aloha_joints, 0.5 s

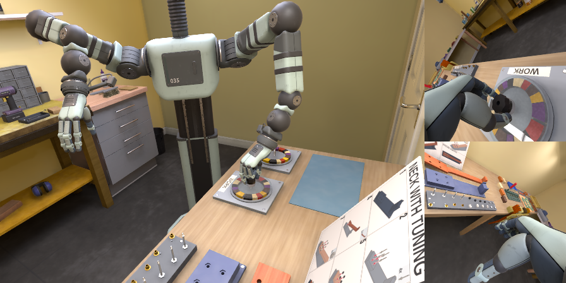R joints 140 46 48 115 57 5 -25, 518 -233 272, 0 0 -100, 100 0 0, 81, tips 13 -10 103, 18 89 104, 3 90 105, -11 90 102. L joints 119 23 -7 111 -33 -2 -83, 438 204 52, 0 -1 -100, -47 88 -1, 21, tips 12 -17 104, 12 -62 106, 5 -38 53, -8 -36 47. Torso joints 825. Base. Camera 1124 117 526, -90 -3 -43, 1 100 -9
[2.084, 0.394, -0.126, 1.934, -0.577, -0.035, -1.445, 0.26, 0.012, -0.017, 0.104, 0.012, -0.062, 0.106, 0.005, -0.038, 0.053, -0.008, -0.036, 0.047, 2.440, 0.795, 0.846, 2.014, 0.992, 0.093, -0.434, 1.00, 0.013, -0.010, 0.103, 0.018, 0.089, 0.104, 0.003, 0.090, 0.105, -0.011, 0.090, 0.102, 0.825, 0.000, 0.000, 0.000]

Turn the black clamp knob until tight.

[2.123, 0.325, 0.069, 2.209, -0.076, 0.689, -0.506, 0.29, 0.013, -0.015, 0.104, 0.012, -0.064, 0.106, 0.005, -0.037, 0.062, -0.008, -0.034, 0.055, 2.441, 0.793, 0.847, 2.011, 0.993, 0.089, -0.435, 1.00, 0.013, -0.010, 0.103, 0.018, 0.089, 0.104, 0.003, 0.090, 0.105, -0.011, 0.090, 0.102, 0.824, 0.000, 0.000, 0.000]
